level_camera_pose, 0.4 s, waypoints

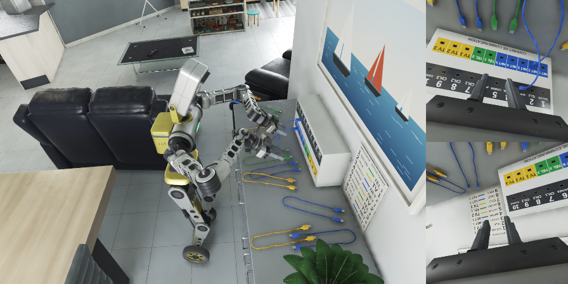R 225 911 884, 86 49 -14, 16 1 99, 30. L 291 991 1140, 78 63 2, -3 1 100, 37. Base. Camera 2114, -7 67 74, 99 10 0
R556728471586549486516501599030 L573748535578563502497501600037 B500500500

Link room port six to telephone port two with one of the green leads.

L576780526570571511485500599037
